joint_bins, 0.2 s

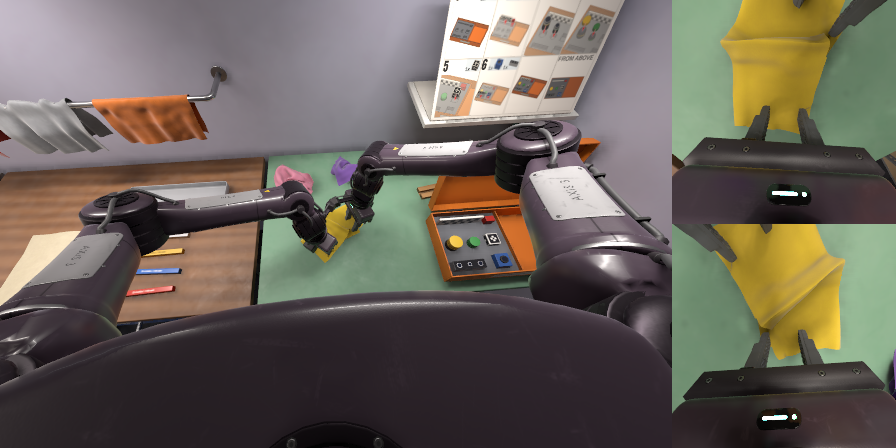R joints 77 26 -112 79 -55 2 34, 481 -98 25, -6 16 -99, 94 34 0, 40. L joints 62 22 -97 93 -63 -31 112, 407 8 25, 13 -11 -99, -67 -75 0, 40. Torso joints 797. Base. Head -6 62. Camera 121 -7 709, 47 -5 -88, -10 -99 0

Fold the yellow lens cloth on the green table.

127 126 128 125 129 128 128 93 129 127 124 127 131 129 128 93 128 128 128 128 128 128
